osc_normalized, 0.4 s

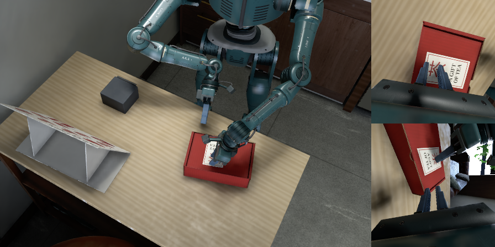R 467 -62 129, 83 3 -56, 56 3 83, 14. L 600 7 90, 2 -32 -95, -100 -4 -1, 23. Base. Camera 1303 65 1314, -56 -13 -82, -25 97 1

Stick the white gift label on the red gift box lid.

[-0.046, -0.140, 0.056, -0.002, 0.069, -0.011, 0.74, -0.268, -0.013, 0.052, 0.000, 0.000, 0.000, 0.58, 0.000, 0.000, 0.000]
